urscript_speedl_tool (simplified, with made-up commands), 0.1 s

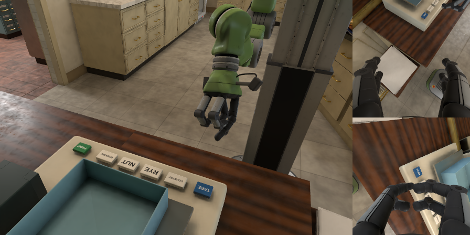R 105 369 438, -8 85 -51, -66 -43 -62, 0, tips 0 0 147, 18 11 108, -18 11 108, -18 -11 108. L 442 279 358, -54 83 -14, -21 2 98, 126, tips 18 74 147, 18 -74 147, -18 -74 147, -18 74 147. Camera 1449, 1 59 81, 100 -2 0

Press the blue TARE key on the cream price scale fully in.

right: speedl(in_tool([0.000, 0.000, 0.000, 0.00, 0.00, 0.00]), a=5)
right: rq_move(255)
right: set_thumb([0.000, 0.000, 0.000])
right: set_index([0.000, 0.000, 0.000])
right: set_middle([0.000, 0.000, 0.000])
right: set_ring([0.000, 0.000, 0.000])
left: speedl(in_tool([0.002, -0.004, 0.004, 0.00, 0.00, 0.00]), a=5)
left: rq_move(0)
left: set_thumb([0.000, 0.000, 0.000])
left: set_index([0.000, 0.000, 0.000])
left: set_middle([0.000, 0.000, 0.000])
left: set_ring([0.000, 0.000, 0.000])
